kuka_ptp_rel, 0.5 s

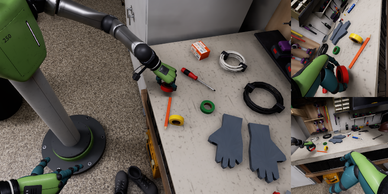R joints 17 58 17 101 98 -84 23, 481 -379 223, -6 70 -71, 100 9 0, 62, tips 15 -6 124, 15 99 126, 6 44 74, -10 40 66, -22 39 60. L joints 60 21 -55 79 26 -75 28, 704 115 60, 12 19 -97, -97 23 -7, 36, tips 15 -12 124, 15 -80 125, 6 -45 63, -10 -42 56, -22 -42 51. Camera 762 -487 864, -15 53 -83, 96 28 1

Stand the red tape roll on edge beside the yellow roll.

L: PTP_REL {A1 -1.33, A2 -3.61, A3 8.85, A4 -8.27, A5 8.86, A6 8.31, A7 3.25}
L: GRIP(20.0)
